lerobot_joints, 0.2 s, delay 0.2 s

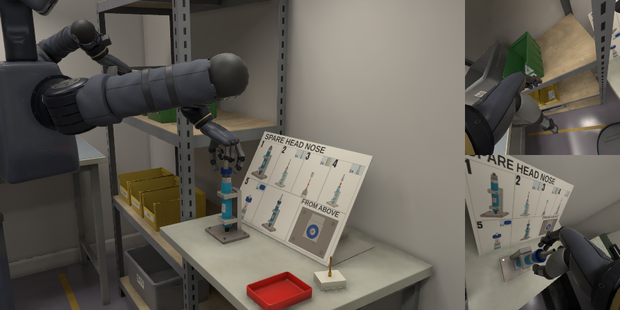R joints 108 50 -114 124 66 -100 131, 470 -272 205, 0 0 -100, 51 -86 0, 41, tips 15 19 125, 24 75 126, 6 75 125, -10 41 66, -22 39 60. L joints 114 45 -75 135 88 -101 89, 385 126 388, 0 0 -100, -100 0 0, 96, tips 15 12 123, 21 -106 124, 4 -106 125, -13 -107 122, -28 -104 102. Torso joints 674. Base. Camera -326 -1102 532, 68 69 -25, 71 -71 -1
{"right_j1.pos": 108.0, "right_j2.pos": 50.5, "right_j3.pos": -113.9, "right_j4.pos": 124.2, "right_j5.pos": 66.2, "right_j6.pos": -100.2, "right_j7.pos": 131.2, "right_grip.pos": 42, "right_thumb_x.pos": 15.2, "right_thumb_y.pos": 18.9, "right_thumb_z.pos": 124.6, "right_index_x.pos": 24.1, "right_index_y.pos": 74.6, "right_index_z.pos": 125.5, "right_middle_x.pos": 6.2, "right_middle_y.pos": 74.6, "right_middle_z.pos": 125.2, "right_ring_x.pos": -9.8, "right_ring_y.pos": 40.6, "right_ring_z.pos": 65.6, "right_little_x.pos": -21.5, "right_little_y.pos": 39.3, "right_little_z.pos": 59.8, "left_j1.pos": 114.4, "left_j2.pos": 45.1, "left_j3.pos": -74.7, "left_j4.pos": 134.9, "left_j5.pos": 88.2, "left_j6.pos": -100.8, "left_j7.pos": 88.5, "left_grip.pos": 100, "left_thumb_x.pos": 15.1, "left_thumb_y.pos": 12.0, "left_thumb_z.pos": 123.1, "left_index_x.pos": 21.1, "left_index_y.pos": -105.7, "left_index_z.pos": 124.2, "left_middle_x.pos": 4.0, "left_middle_y.pos": -106.2, "left_middle_z.pos": 125.3, "left_ring_x.pos": -12.5, "left_ring_y.pos": -106.9, "left_ring_z.pos": 121.5, "left_little_x.pos": -28.1, "left_little_y.pos": -104.4, "left_little_z.pos": 102.2, "t1.pos": 674.1, "forward.pos": 0.0, "left.pos": 0.0, "turn_left.pos": 0.0}

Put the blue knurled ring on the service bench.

{"right_j1.pos": 108.0, "right_j2.pos": 50.5, "right_j3.pos": -113.9, "right_j4.pos": 124.2, "right_j5.pos": 66.2, "right_j6.pos": -100.2, "right_j7.pos": 131.1, "right_grip.pos": 23, "right_thumb_x.pos": 15.3, "right_thumb_y.pos": 28.7, "right_thumb_z.pos": 124.6, "right_index_x.pos": 24.2, "right_index_y.pos": 63.6, "right_index_z.pos": 125.6, "right_middle_x.pos": 6.2, "right_middle_y.pos": 65.4, "right_middle_z.pos": 125.2, "right_ring_x.pos": -9.8, "right_ring_y.pos": 40.8, "right_ring_z.pos": 65.1, "right_little_x.pos": -21.3, "right_little_y.pos": 39.3, "right_little_z.pos": 59.8, "left_j1.pos": 114.4, "left_j2.pos": 45.1, "left_j3.pos": -74.7, "left_j4.pos": 134.9, "left_j5.pos": 88.2, "left_j6.pos": -100.7, "left_j7.pos": 88.5, "left_grip.pos": 100, "left_thumb_x.pos": 15.1, "left_thumb_y.pos": 12.0, "left_thumb_z.pos": 123.1, "left_index_x.pos": 21.1, "left_index_y.pos": -105.7, "left_index_z.pos": 124.2, "left_middle_x.pos": 4.0, "left_middle_y.pos": -106.2, "left_middle_z.pos": 125.3, "left_ring_x.pos": -12.5, "left_ring_y.pos": -106.9, "left_ring_z.pos": 121.5, "left_little_x.pos": -28.1, "left_little_y.pos": -104.4, "left_little_z.pos": 102.2, "t1.pos": 674.1, "forward.pos": 0.0, "left.pos": 0.0, "turn_left.pos": 0.0}
